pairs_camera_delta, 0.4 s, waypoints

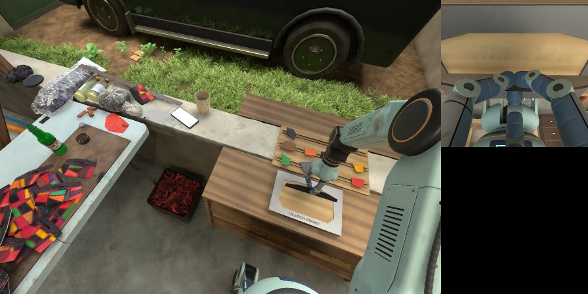R 372 170 766, -12 78 62, 64 54 -55, 1, tips 0 -7 146, 6 3 146, -10 6 147. Base. Camera 808, 0 -54 -84

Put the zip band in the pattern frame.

position x=-6 y=+21 z=+7 rotation rx=-1.8 ry=-0.6 rz=+0.4 grip=-1 thumb thumb_x=+0 thumb_y=+8 thumb_z=-4 index index_x=-10 index_y=-6 index_z=-6 middle middle_x=+11 middle_y=-7 middle_z=-7
